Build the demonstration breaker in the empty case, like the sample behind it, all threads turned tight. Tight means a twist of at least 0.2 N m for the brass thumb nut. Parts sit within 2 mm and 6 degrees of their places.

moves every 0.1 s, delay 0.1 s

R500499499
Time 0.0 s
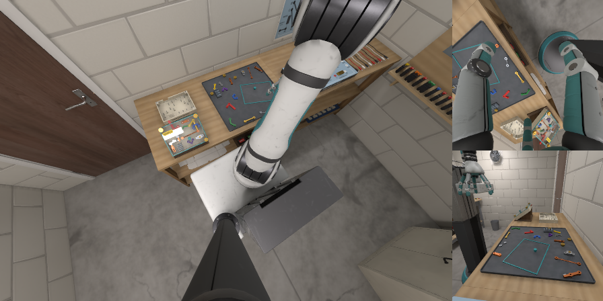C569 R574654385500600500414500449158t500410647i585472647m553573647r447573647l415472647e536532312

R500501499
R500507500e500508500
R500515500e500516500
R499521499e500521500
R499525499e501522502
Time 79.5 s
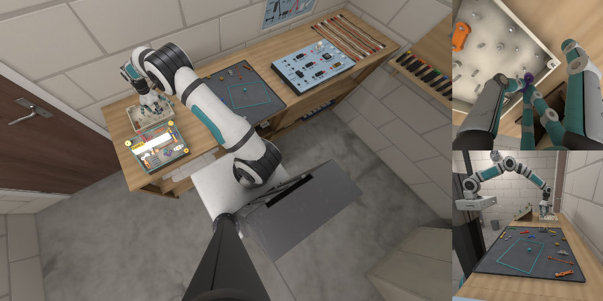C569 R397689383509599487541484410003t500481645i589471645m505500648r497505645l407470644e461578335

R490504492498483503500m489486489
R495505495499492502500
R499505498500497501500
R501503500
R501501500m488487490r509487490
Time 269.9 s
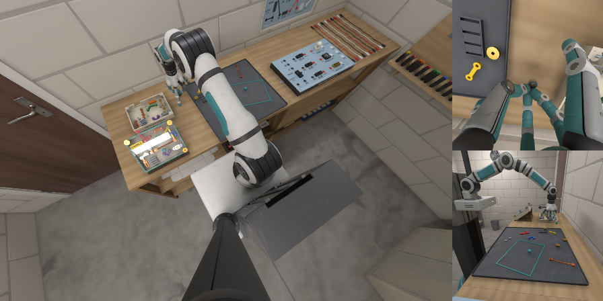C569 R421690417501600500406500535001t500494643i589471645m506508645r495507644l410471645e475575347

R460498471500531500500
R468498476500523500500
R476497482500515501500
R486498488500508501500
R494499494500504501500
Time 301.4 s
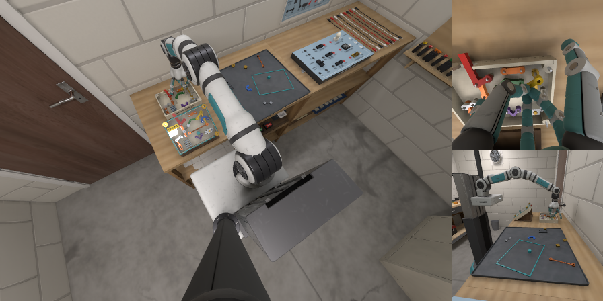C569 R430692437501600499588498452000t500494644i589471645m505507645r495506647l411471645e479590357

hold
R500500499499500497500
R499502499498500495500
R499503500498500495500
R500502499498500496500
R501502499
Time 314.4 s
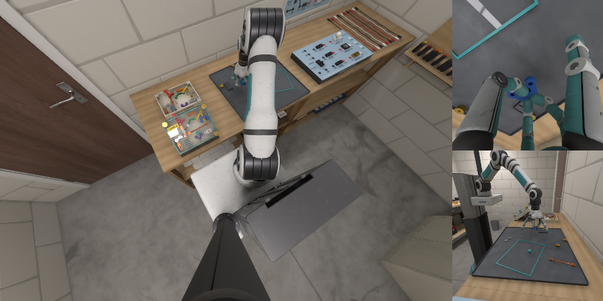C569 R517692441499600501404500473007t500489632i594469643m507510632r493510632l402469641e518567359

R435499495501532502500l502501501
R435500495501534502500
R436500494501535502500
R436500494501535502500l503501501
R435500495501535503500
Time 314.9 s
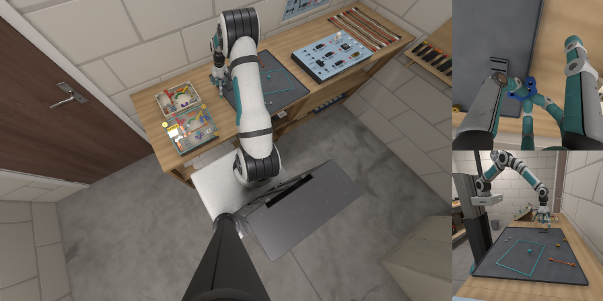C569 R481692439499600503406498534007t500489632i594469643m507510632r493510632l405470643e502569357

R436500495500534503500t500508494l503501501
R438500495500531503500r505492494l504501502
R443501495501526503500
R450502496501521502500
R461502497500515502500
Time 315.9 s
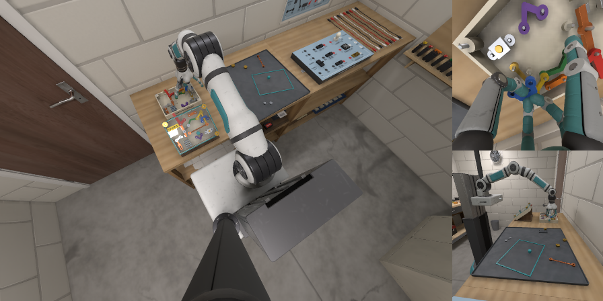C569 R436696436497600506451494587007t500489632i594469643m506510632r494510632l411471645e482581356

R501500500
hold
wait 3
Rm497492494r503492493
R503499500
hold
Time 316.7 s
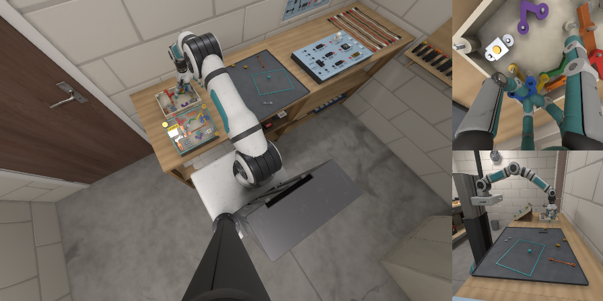C569 R436696436497600506450493587007t500488632i594469643m506510632r494510632l411471645e482582356

hold
hold
R501500499501500500500
R501502500503500501500
R501503500503500501500
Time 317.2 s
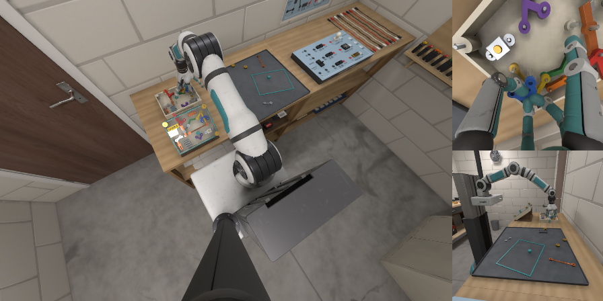C569 R436697436496600508450491586007t500488632i594469643m507510632r494510632l411471645e482581356

R502503500503499500500
R501504500
R501504500
R501504500
R501504500
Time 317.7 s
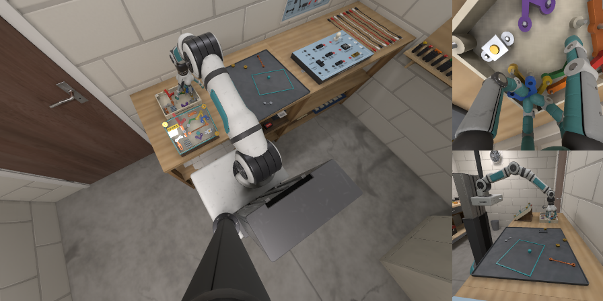C569 R436700436496599510450489586007t500488632i594469643m507510632r494510632l411471645e482582356

R501505499
R502505499
R502504499
hold
R502500499
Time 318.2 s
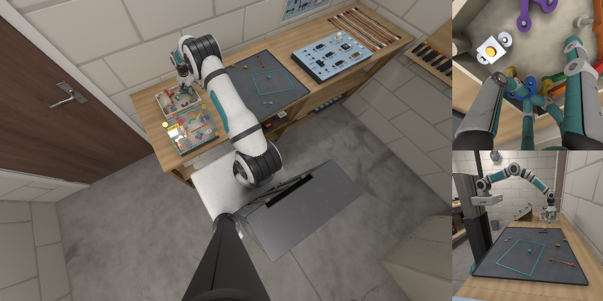C569 R436702436496599510450489586007t500488632i594469643m507510632r494510632l411471645e482583356

Rm498492495r503491493
hold
Rt500505497m499496498r501495497
Rt500501500m499500500r501500500
Rt500499500m500501500r500501500
Rm501501500r499501500
Rt500498500
Rt500497500m501501499r499501499
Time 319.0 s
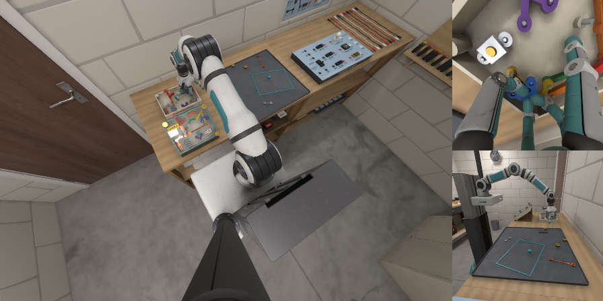C569 R436702436496599510450489586009t500489632i594469643m507511633r493511633l411471645e482583356

Rt500495500m501502499r498502499
Rt500495501
R502500499t500494502m501501500r499501500
hold
R502499498t500494503
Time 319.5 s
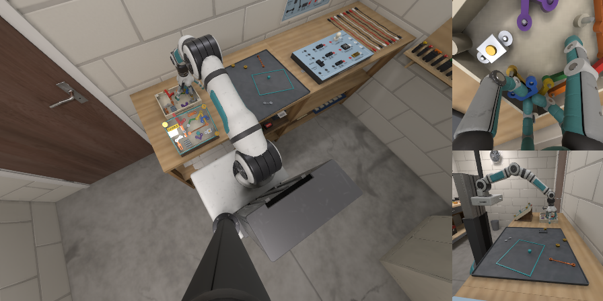C569 R436701437496599510450489586014t500486630i594469643m509513632r491513632l411471645e482583356

R502496498
R502491497
R502486497t500496503
R502480499500502501500t500499500i504499497m501501500r499501500l494498497
R503477501500506501500t500501499i510497493l487496492
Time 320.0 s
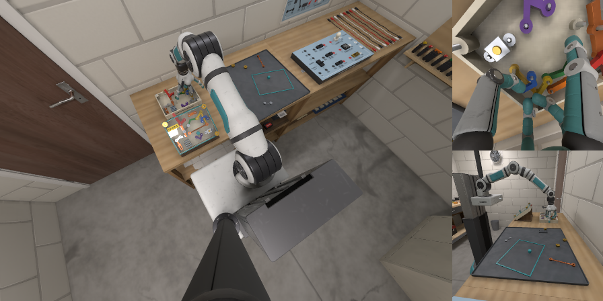C569 R437696436496599510451489586018t500481634i594469643m509513632r491513632l410471645e483579355

R508479504499513501500i515495490m501501501l484495490
R514484506498520502500i512496491l487496492
R520489509498527502500t500501500i510497492l489496492
R524493512497534502500i506498495l492497493
R526496513496539502500l495498495
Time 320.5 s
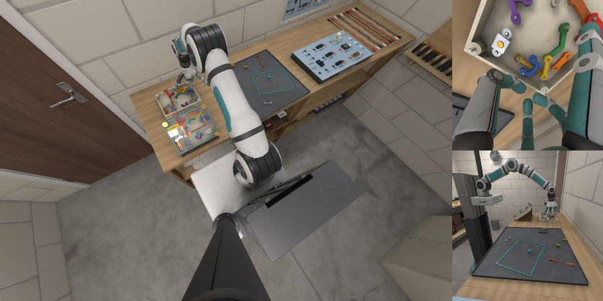C569 R444689440497600508492491599018t500482633i611464631m510514633r490514632l391465633e487576356

R527500513496541502500i502499498
R526501512497542502500
R525501512497542501500
R525501512497542501500
R525501512498541501500
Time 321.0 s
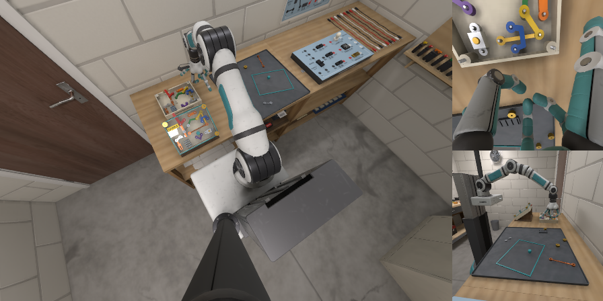C569 R458689447499600503565498576018t500483633i613463629m510514633r490514632l391465633e493580360

R525501511498537500500
R523501510498532500500
R520501509499526500500
R517501508499519500500
R513500506499513499500
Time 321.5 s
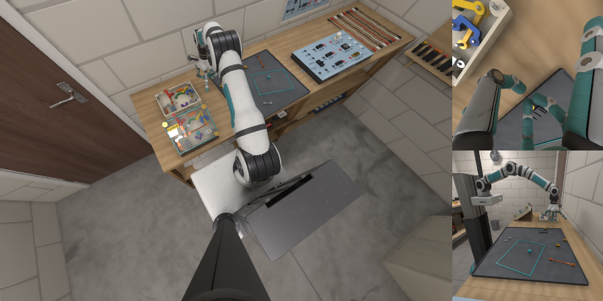C569 R469690453499600500596500529018t500483633i613463629m510514633r490514632l391465633e498584364

R508500503500507499500
R504500500500503500500
hold
hold
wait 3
R500499499
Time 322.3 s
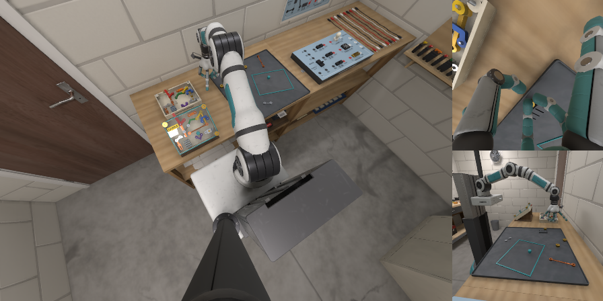C569 R471691454500600500597500522018t500483633i613463629m510514633r490514632l391465633e499586365

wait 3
B500498500
B500492500
B500483500
B500473500
B500464500
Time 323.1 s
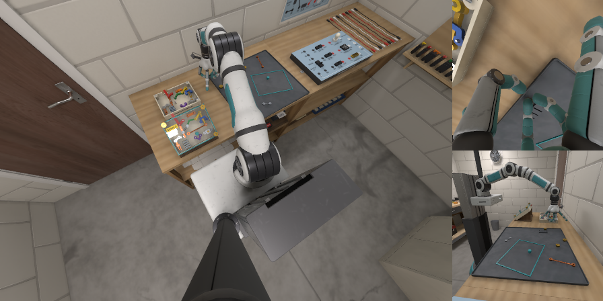C569 R472690454500600500597500522018t500483633i613463629m510514633r490514632l391465633e502586366

R502499500 B500457500
B500450500
B500444500
B500440501
B500436501
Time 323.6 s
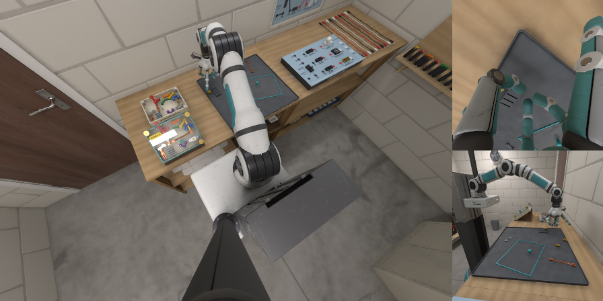C569 R471690454500600500597500522018t500483633i613463629m510514633r490514632l391465633e502586367

B500433500
B500432500
B500432500
B500432500
B500434500
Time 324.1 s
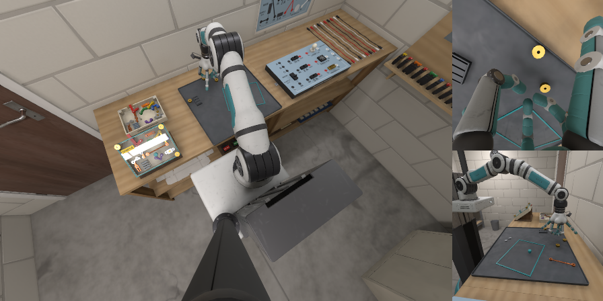C569 R471691454500600500597500522018t500483633i613463629m510514633r490514632l391465633e502586367

B500438500
B500443500
B500449500
B500455500
B500462500
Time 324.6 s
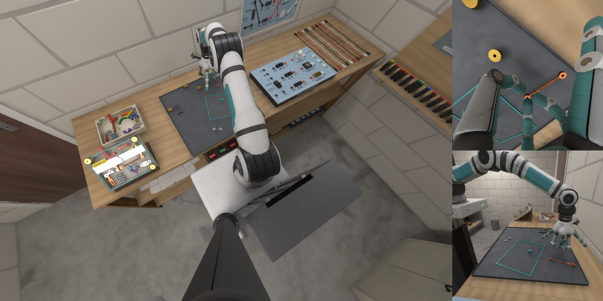C569 R471691453500600500597500522018t500483633i613463629m510514633r490514632l391465633e500586365

B500471500
B500480500
B500488500
hold
hold
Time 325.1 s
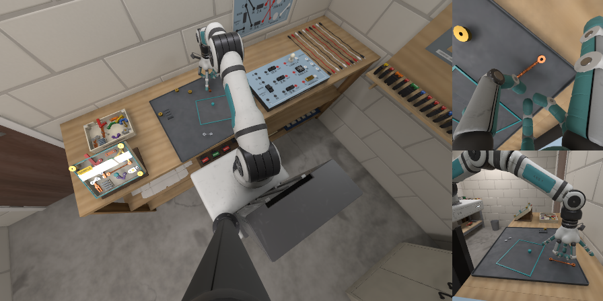C569 R471691453500600500597500522018t500483633i613463629m510514633r490514632l391465633e498586364

hold
hold
hold
R504503501
R506508502
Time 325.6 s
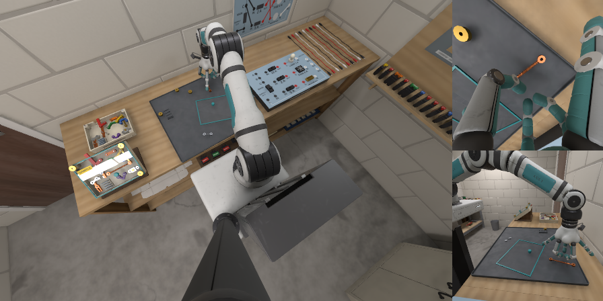C569 R471691454500600500597500522018t500483633i613463629m510514633r490514632l391465633e499586365

R507511503
R507510503
R505507502
hold
R501499499
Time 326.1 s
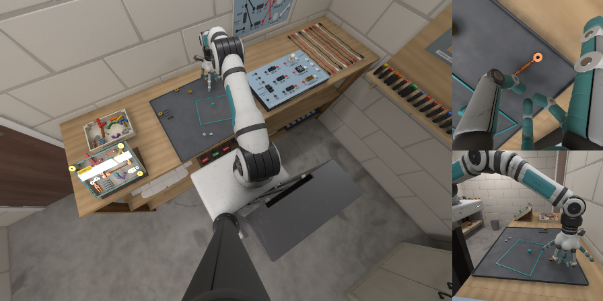C569 R474696455500600500597500522018t500483633i613463629m510514633r490514632l391465633e500590366

hold
hold
hold
R497499501
R492498502
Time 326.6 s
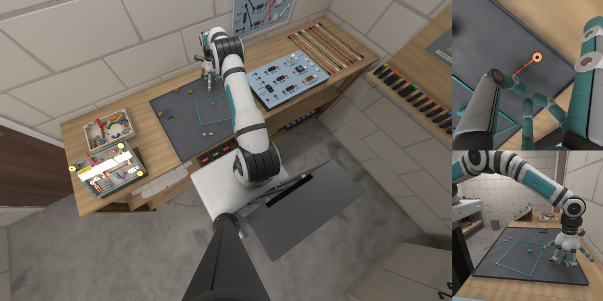C569 R474696456500600500597500522018t500483633i613463629m510514633r490514632l391465633e500590367

R487498504500499500500
R485498505500497500500
R486503505500497500500
R490509503501498500500
R494516501
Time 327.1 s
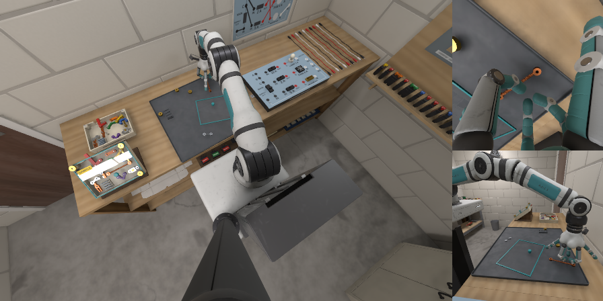C569 R467697458500600500597500526018t500483633i613463629m510514633r490514632l391465633e496598367

R497520500500499500500
R499519500
R501515500
R501508499
R501503499
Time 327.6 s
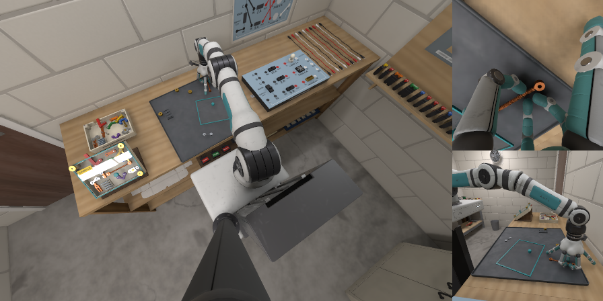C569 R466706459500600500596500527018t500483633i613463629m510514633r490514632l391465633e496607368

hold
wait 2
Rt500503500m498497500r502497500l496499496
Rt500505500m497496500r502496500
Rt500505500m497496500r502496500
Rt500505500m497495500r503496500
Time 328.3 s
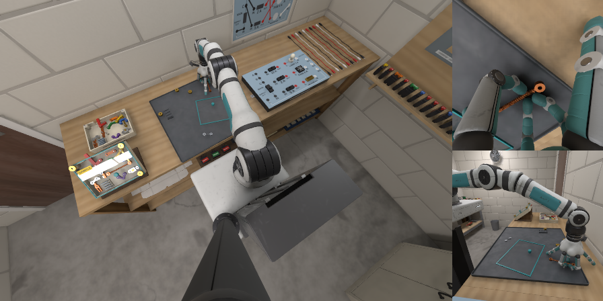C569 R466707459500600500596500527012t500486633i613463629m508512633r492511632l391465633e496607368

Rt500505500m497495500r503496500
Rt500505500m497495500r503496500
Rt500501499m499499499r501500499
Rt500503496i498501502m498497496r502498497l497499497
Rt500506494i494502505m496495494r504495495l501500500
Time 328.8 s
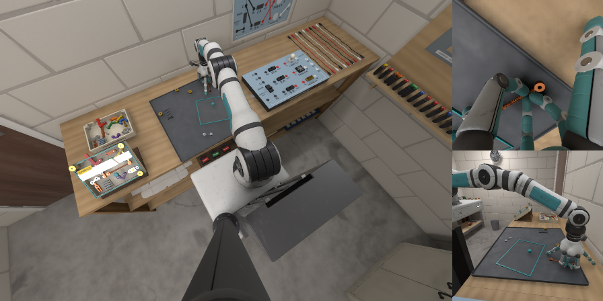C569 R466707459500600500596500527005t500489634i613463629m506509634r493509634l391465633e496607369

Rt500508493m495493493r505494494l504501503
R501496499i494502505l505502504
R501490499t500507495i494502505l505502504
R502481499501502501500i494502505l504501503
R505473500501505501500i494502504r505494494
